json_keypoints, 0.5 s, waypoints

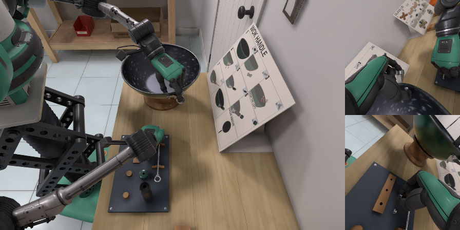R 362 -235 16, 1 1 -100, 37 93 1, 1, tips 15 34 124, 16 57 126, 6 43 74, -10 40 66, -21 39 60. L 476 -149 154, 11 -20 -97, -47 85 -23, 32, tips 15 -13 124, 15 -76 125, 6 -45 63, -10 -43 56, -22 -41 51. Base. Camera 341 -604 646, 17 60 -78, 96 -29 -1
{"right": {"points": [361.5, -236.0, 136.0, 358.6, -245.1, 15.9, 366.2, -225.6, 16.1], "thumb": [15.0, 34.5, 124.5], "index": [15.9, 57.4, 125.8], "middle": [6.0, 43.3, 73.9], "ring": [-9.9, 40.4, 66.2], "little": [-21.5, 39.2, 59.7]}, "left": {"points": [462.8, -125.5, 271.2, 463.7, -127.3, 148.4, 488.2, -171.7, 160.3], "thumb": [14.8, -13.2, 124.2], "index": [15.2, -75.7, 124.9], "middle": [6.3, -44.7, 63.2], "ring": [-10.3, -42.9, 56.0], "little": [-22.3, -41.3, 50.9]}, "base": [0.0, 0.0, 0.000]}

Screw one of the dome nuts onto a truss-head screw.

{"right": {"points": [361.5, -236.3, 135.6, 358.8, -245.0, 15.5, 366.1, -226.3, 15.7], "thumb": [16.6, 46.6, 120.5], "index": [17.4, 47.8, 121.8], "middle": [6.1, 43.5, 68.4], "ring": [-9.9, 40.3, 61.5], "little": [-20.0, 39.3, 54.4]}, "left": {"points": [463.0, -126.2, 271.0, 467.2, -134.3, 149.9, 484.6, -165.9, 158.3], "thumb": [16.3, -33.6, 120.6], "index": [17.2, -61.5, 122.9], "middle": [6.3, -44.7, 63.7], "ring": [-10.7, -43.3, 56.3], "little": [-21.7, -41.3, 51.7]}, "base": [0.0, 0.2, 0.000]}
